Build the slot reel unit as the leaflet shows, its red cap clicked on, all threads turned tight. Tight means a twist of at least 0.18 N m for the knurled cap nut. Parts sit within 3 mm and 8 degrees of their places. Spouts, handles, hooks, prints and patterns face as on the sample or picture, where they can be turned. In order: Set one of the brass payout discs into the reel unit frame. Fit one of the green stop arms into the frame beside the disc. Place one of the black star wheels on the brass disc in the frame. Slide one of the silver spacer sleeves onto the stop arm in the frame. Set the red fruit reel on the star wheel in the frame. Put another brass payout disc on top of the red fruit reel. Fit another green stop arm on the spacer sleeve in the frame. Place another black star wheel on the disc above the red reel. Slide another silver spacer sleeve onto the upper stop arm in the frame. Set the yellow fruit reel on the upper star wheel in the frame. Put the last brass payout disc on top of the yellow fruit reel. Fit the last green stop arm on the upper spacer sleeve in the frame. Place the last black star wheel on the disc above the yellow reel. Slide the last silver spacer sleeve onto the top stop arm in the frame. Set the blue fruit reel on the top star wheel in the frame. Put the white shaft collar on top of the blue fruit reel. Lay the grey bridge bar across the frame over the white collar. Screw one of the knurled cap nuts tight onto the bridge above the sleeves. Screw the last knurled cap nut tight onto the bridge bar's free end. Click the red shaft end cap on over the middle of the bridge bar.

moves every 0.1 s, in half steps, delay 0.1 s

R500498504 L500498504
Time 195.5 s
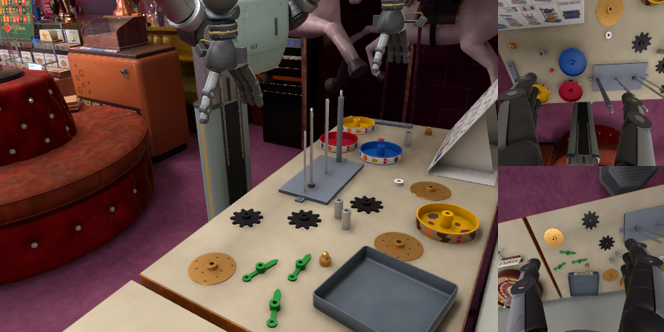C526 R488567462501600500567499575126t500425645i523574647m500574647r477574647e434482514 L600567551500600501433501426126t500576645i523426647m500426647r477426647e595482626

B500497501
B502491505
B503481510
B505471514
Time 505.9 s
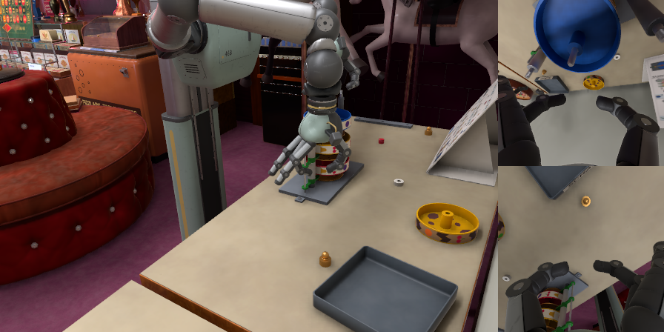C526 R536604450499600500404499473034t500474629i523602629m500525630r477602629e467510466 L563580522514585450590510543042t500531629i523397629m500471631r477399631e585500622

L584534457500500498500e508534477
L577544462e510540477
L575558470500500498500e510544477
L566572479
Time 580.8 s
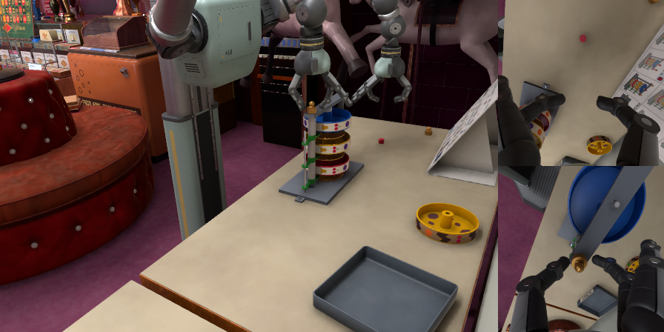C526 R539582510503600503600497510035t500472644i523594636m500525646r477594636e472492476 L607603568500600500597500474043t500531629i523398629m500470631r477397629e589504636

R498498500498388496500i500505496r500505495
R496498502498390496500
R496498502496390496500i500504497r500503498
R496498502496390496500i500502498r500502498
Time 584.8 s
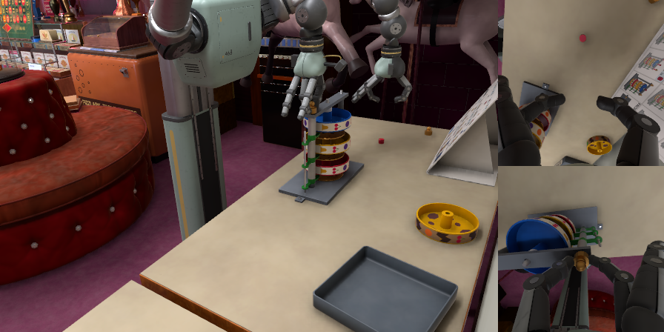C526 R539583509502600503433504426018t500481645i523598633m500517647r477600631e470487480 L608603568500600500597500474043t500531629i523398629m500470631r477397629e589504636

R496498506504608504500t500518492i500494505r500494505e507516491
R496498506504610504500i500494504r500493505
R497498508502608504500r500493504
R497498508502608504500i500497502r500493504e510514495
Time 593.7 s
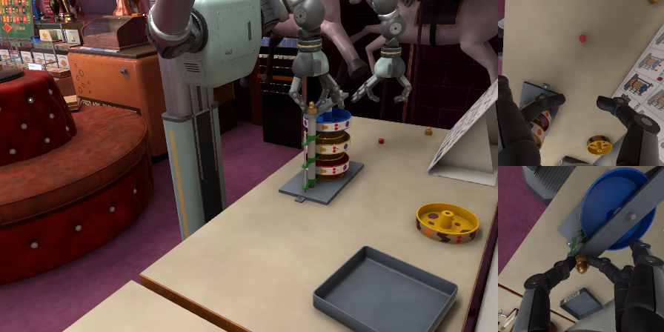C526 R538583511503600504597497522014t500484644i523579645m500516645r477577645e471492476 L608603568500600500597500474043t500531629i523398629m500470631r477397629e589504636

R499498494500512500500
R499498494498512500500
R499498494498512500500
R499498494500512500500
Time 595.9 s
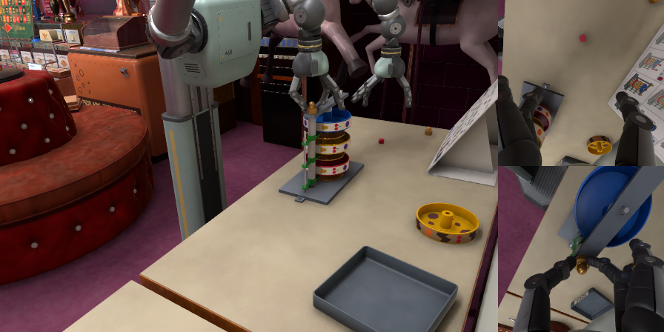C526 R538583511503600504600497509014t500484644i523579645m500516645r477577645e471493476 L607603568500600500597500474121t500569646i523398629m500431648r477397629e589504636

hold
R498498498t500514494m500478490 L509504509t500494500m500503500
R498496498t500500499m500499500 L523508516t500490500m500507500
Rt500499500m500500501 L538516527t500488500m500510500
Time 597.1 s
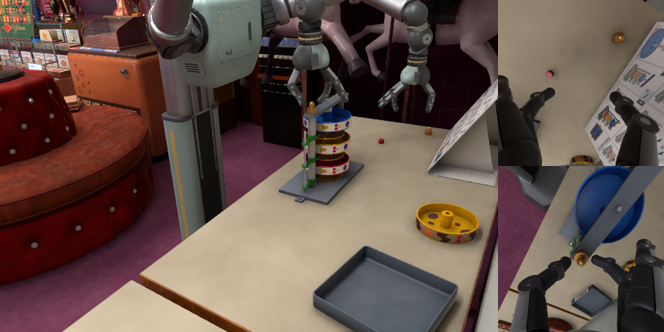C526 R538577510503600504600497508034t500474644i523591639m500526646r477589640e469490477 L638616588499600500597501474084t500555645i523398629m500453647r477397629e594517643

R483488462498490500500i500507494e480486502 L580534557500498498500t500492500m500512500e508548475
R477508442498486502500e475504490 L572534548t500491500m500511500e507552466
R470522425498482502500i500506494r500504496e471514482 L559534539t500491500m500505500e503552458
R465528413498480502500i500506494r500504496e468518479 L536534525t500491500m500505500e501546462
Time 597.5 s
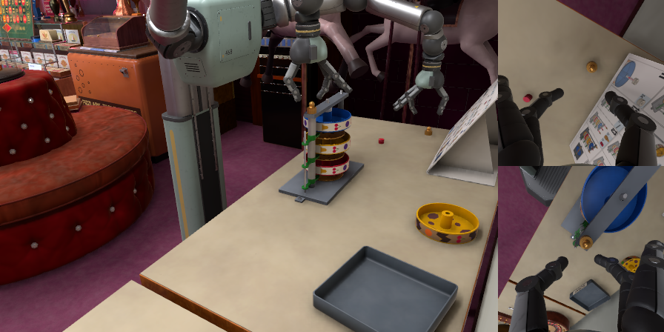C526 R535574503502600503599497515041t500470645i523597634m500529647r477598633e463487477 L655624601499600500597501475062t500547645i523398629m500467647r477397629e595527639

R462528407498480502500e468518479 L517534513t500491500e500542472
R459528408496480502500i500504496e470520479 L503530506t500490500e500536480
R463528413496478502500e476526478 L498520502t500497499m500505499e499526486
R468524425496480502500 L496508500t500488497i500504503m500519494r500502502
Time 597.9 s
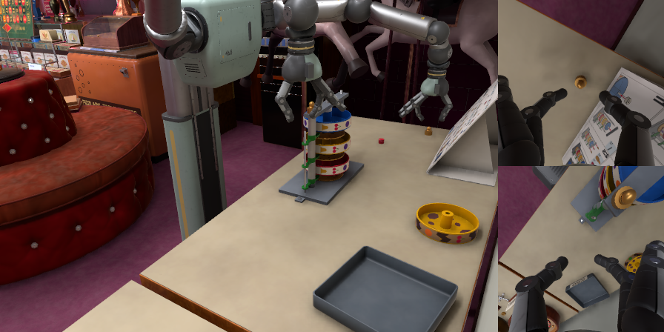C526 R528581483501600502595499530041t500470645i523598633m500529647r477598633e455491472 L661632604500600500597500475048t500537645i523398629m500471647r477397629e596536634

R473520438498486502500 L496502502t500498500i500499500m500499500r500501500
R484512456498490500500 Lt500498500m500498501
R488508473498494500500i500504496 Lt500500501m500490503r500498498
R493502489498496500500
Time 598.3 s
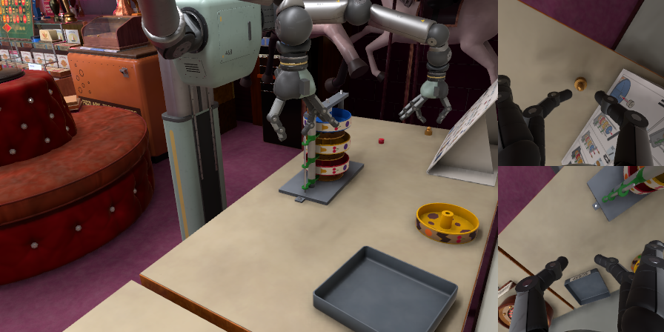C526 R523585468500600501591500541041t500470645i523598633m500529647r477598633e451495469 L661634604500600500597500475037t500531645i523398630m500476646r477400632e596537634

Lr500496496
Lr500496496
Ri500504496
hold
hold
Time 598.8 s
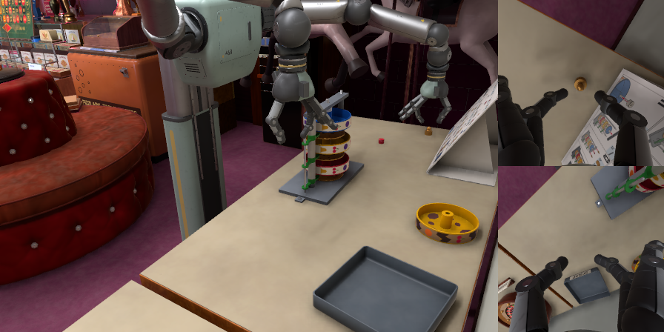C526 R523586467500600500591500542041t500470645i523597634m500529647r477598633e450496469 L661633604500600500597500475041t500531645i523397629m500472647r477400631e596537634

hold
Ri500504497
L494498501
hold
Ri500504496
hold
Ri500504497
L496500502
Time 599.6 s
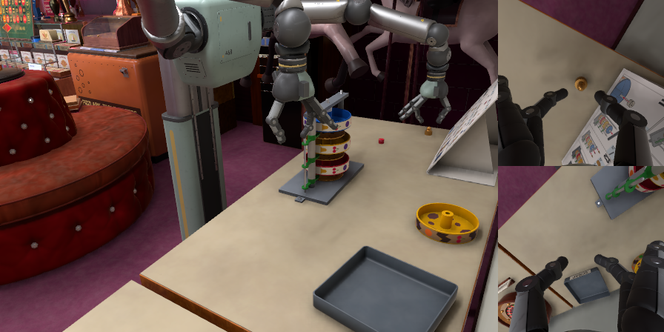C526 R523586467500600500591500542041t500470645i523599632m500529647r477598633e450495469 L661633604500600500597500475041t500531645i523397629m500472647r477400631e596537634

L494514500
Ri500501499 L494528498
L496536498
L496538500
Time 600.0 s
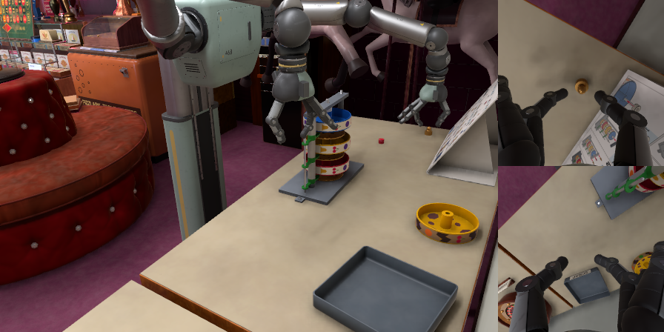C526 R523586467500600500591500542041t500470645i523603629m500529647r477598633e450496469 L660638603500600500597500475041t500531645i523397629m500472647r477400631e596539633

L496528502
L496518502
L496506502
L496500502
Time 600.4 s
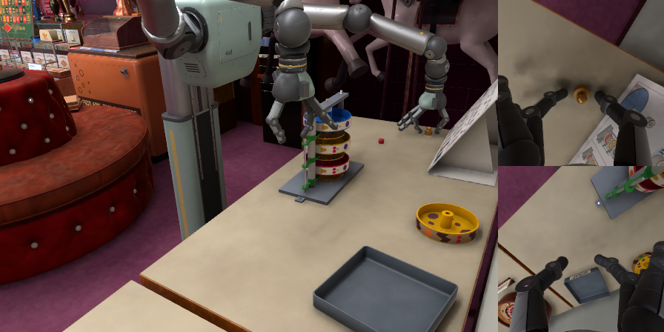C526 R523586467500600500591500542041t500470645i523602629m500529647r477598633e450495469 L660644603500600500597500475041t500531645i523397629m500472647r477400631e595543631

hold
hold
L496500502
L496504502
L496506502
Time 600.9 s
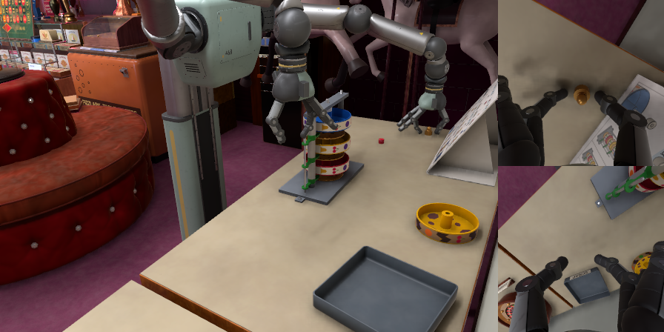C526 R523586467500600500591500542041t500470645i523602629m500529647r477598633e450495469 L660644603500600500597500475041t500531645i523397629m500472647r477400631e595544631

L496498502
hold
L498498502
hold
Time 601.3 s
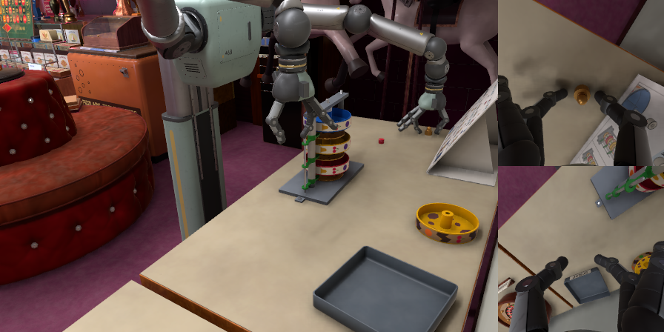C526 R523586467500600500591500542041t500470645i523602629m500529647r477598633e450496469 L660644603500600500597500475042t500531645i523397629m500471647r477400631e595544631

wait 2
L498496504t500497500m500503500r500497498
L498496506t500495500m500505500
L498496506t500495500m500505500
Lt500495500m500505500
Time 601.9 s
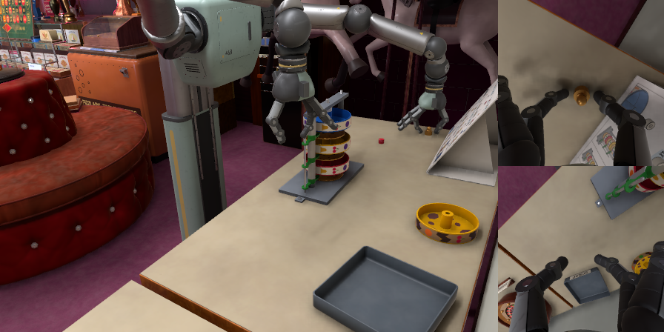C526 R523586467500600500591500542041t500470645i523602629m500529647r477598633e450495469 L661644604500600500597500475036t500528645i523397629m500474647r477398630e595544631

Lt500495500m500505500
Lt500495500m500505500
Lt500495500m500505500
Lt500495500m500505500
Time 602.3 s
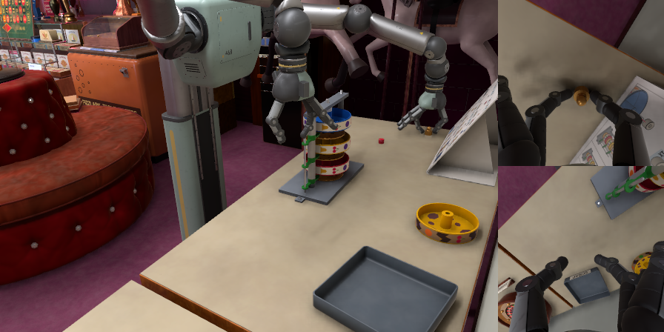C526 R523586467500600500591500542041t500470645i523602629m500529647r477598633e450495469 L661644604500600500597500475025t500523645i523397629m500480647r477397629e595544631

Lt500495500m500505500
Lt500497499m500504498
Lt500492497i500504504m500514495r500504503
Lt500486494i500506505m500523490r500506505
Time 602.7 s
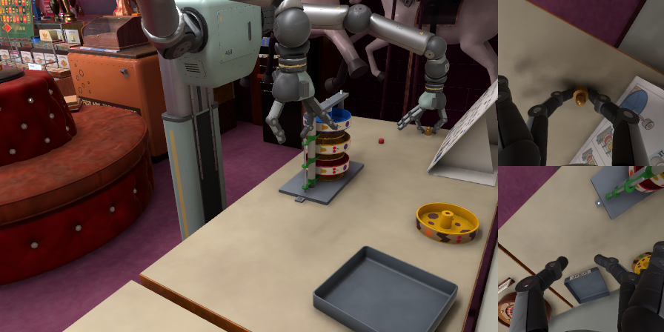C526 R523586467500600500591500542041t500470645i523602629m500529647r477598633e450495469 L661644604500600500597500475021t500520645i523397629m500482647r477398629e595544631

Lt500483493i500506505m500525488r500506505
L496498502t500483493i500506505m500525488r500506505
Li500506505r500506505
L496496502i500507505r500507505
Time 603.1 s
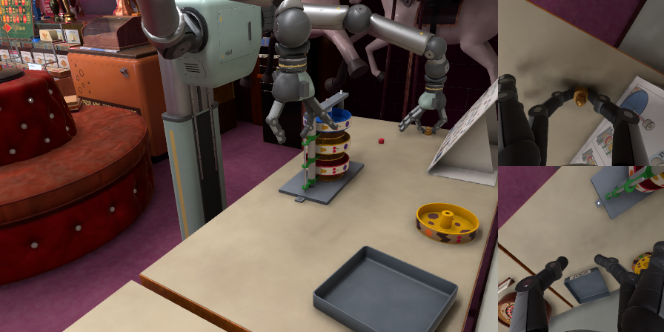C526 R523586467500600500591500542041t500470645i523602629m500529647r477598633e450495469 L661644604500600500597500475018t500519645i523404635m500484646r477405635e595544631

L496486502i500507505r500507504
L496472502r500507504
L490456499498496500500i500505503r500507504
L482442495498490500500i500503502r500507504
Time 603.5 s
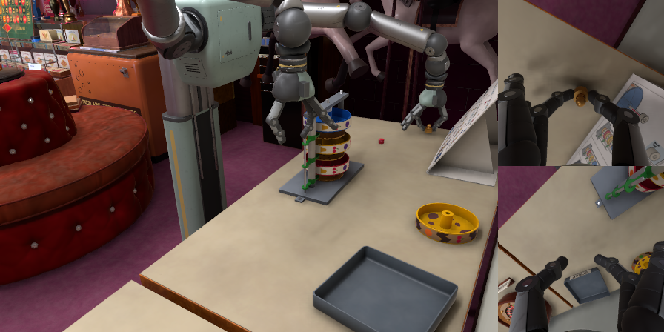C526 R523586467500600500591500542041t500470645i523602629m500529647r477598633e450495469 L660640604500600500597500475018t500519644i523411640m500484646r477413640e595542632

L463440485500474500500r500507504
L442444471500456502500i500502501
L427442460500444502500
L421440455500438502500e498464530
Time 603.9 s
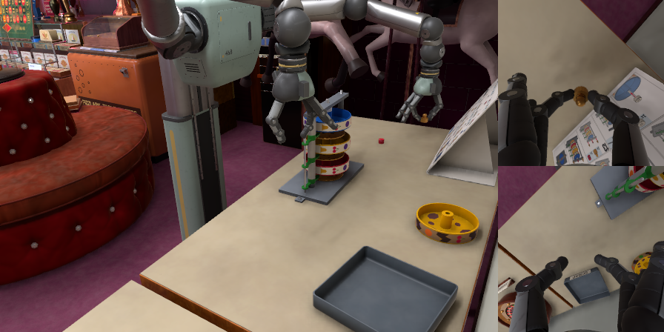C526 R523586467500600500591500542041t500470645i523602629m500529647r477598633e450496469 L652628599500600499600500500018t500519644i523414642m500484646r477420644e596533642

L419442455500436502500i500501501r500501500e495450516
L417442455500436502500i500502501e494448503
L417444457500436502500i500501500r500501500e492452499
L419442455500434502500i500498499r500501500e490452495
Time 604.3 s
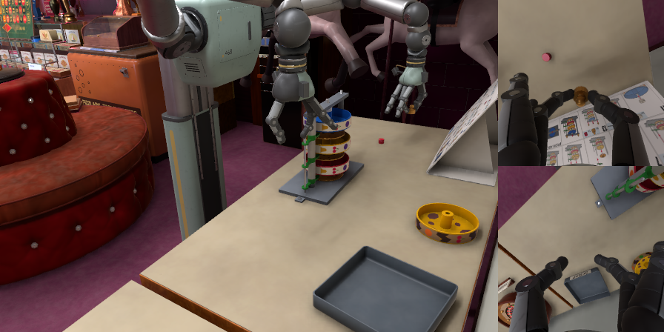C526 R523586467500600500591500542041t500470645i523602629m500529647r477598633e450495469 L634615589501600499589500546018t500519644i523416643m500484646r477422645e595523649

L419444457500434502500i500500499e489452485
L419442455500434504500e488448479
L419444455500436504500i500501500e486448475
L419442455500436502500i500504502e484448473
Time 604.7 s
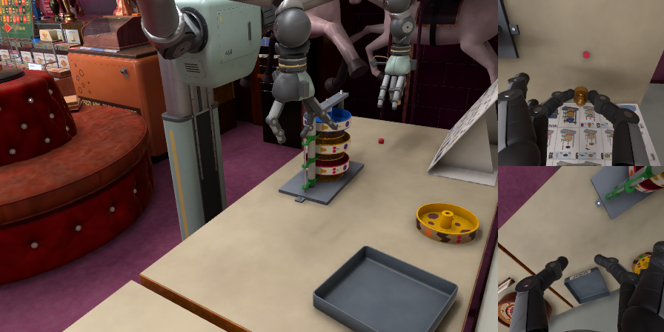C526 R523586467500600500591500542041t500470645i523602629m500529647r477598633e450496469 L617603579500600499556500583018t500519644i523417643m500484646r477423645e592512647

L417442457500434502500i500505502e480448470
L419442457500434502500e481454468
L419442455500434502500e477452464
L419444455498434502500e473450462
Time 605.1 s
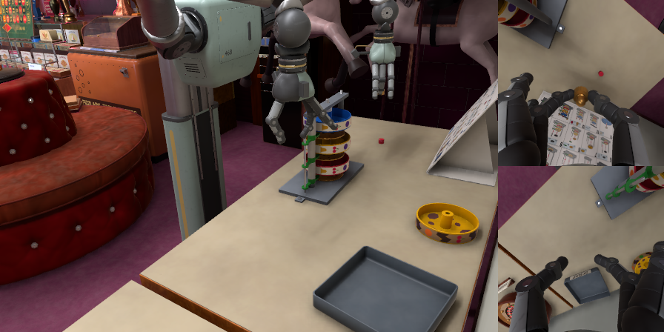C526 R523586467500600500591500542041t500470645i523602629m500529647r477598633e450496469 L600591569501600500510500599018t500519644i523422645m500484646r477423645e588501642

L419444457500434502500e469450461
L419444457500436502500e467454459
L425448460500440502500e467458461
L435456466500448502500e475470466
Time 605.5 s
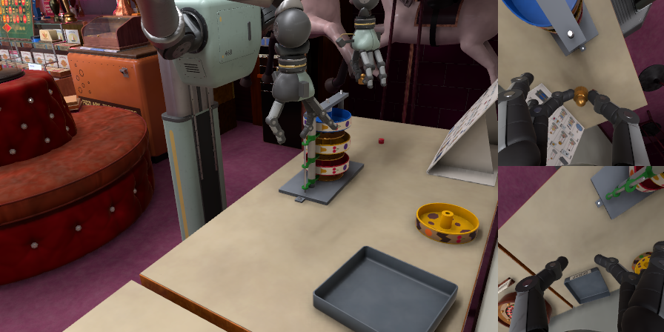C526 R523586467500600500591500542041t500470645i523602629m500529647r477598633e450496469 L582579559501600500463501593018t500519644i523422645m500484646r477423645e581489634

L448480474500462502500e489490469
L464508479500478502500
L475522486
L487522493498498500500
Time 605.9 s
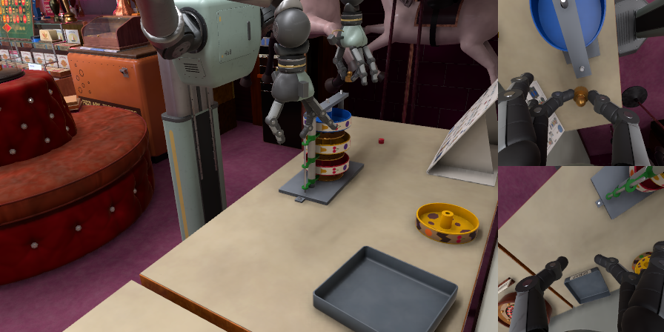C526 R523586467500600500591500542041t500470645i523602629m500529647r477598633e451495469 L572577553500600500441500581018t500519644i523422645m500484646r477423645e578486627

L492512499498500500500
hold
hold
hold
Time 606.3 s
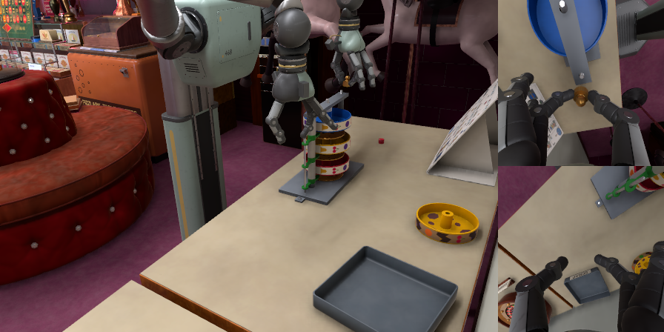C526 R523586467500600500591500542041t500470645i523602629m500529647r477598633e450495469 L571579552500600499441501581018t500519644i523422645m500484646r477423645e579488625

hold
hold
hold
L502500502
L502500504
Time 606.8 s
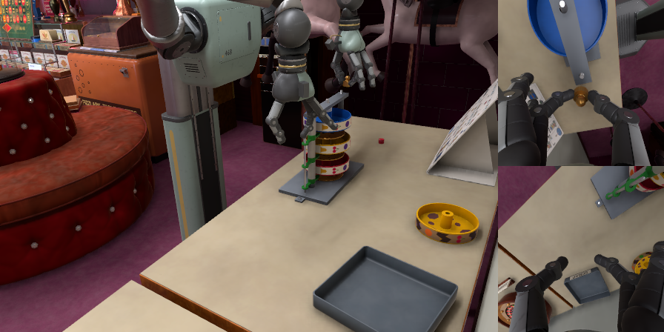C526 R523586466500600500591500542041t500470645i523602629m500529647r477598633e450495469 L571579552500600499441501581018t500519644i523422645m500484646r477423645e579488625

L502498504
hold
hold
hold
L487498493
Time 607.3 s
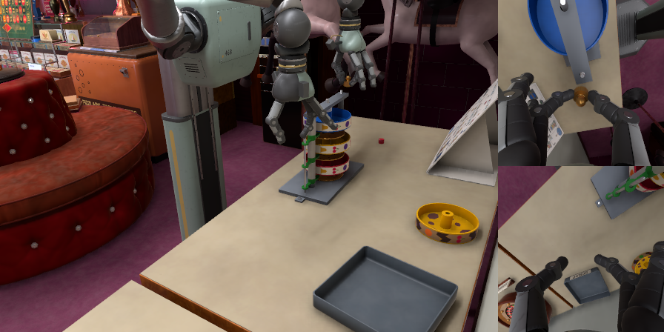C526 R523586467500600500591500542041t500470645i523602629m500529647r477598633e450495469 L571579552500600499441501581018t500519644i523422645m500484646r477423645e579488625

L473498486
L471502484
L477506486
L487504493
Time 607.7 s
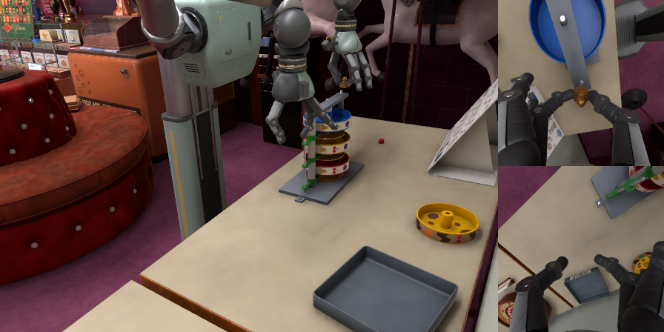C526 R523586467500600500591500542041t500470645i523602629m500529647r477598633e450495469 L567580549500600499441501581018t500519644i523422645m500484646r477423645e578488622

hold
hold
hold
hold
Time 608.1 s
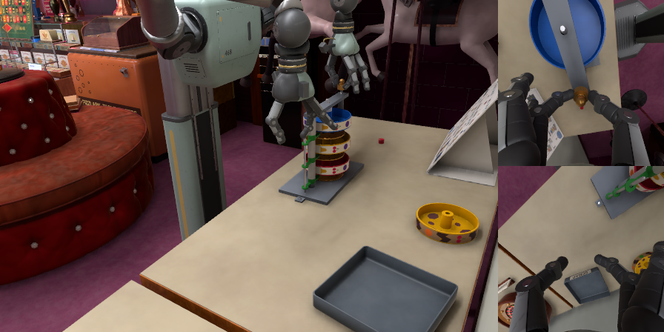C526 R523586466500600500591500542041t500470645i523602629m500529647r477598633e450495469 L566580548500600499441501581018t500519644i523422645m500484646r477423645e578488621

L498500502
L500504502
L500508504
L500510504
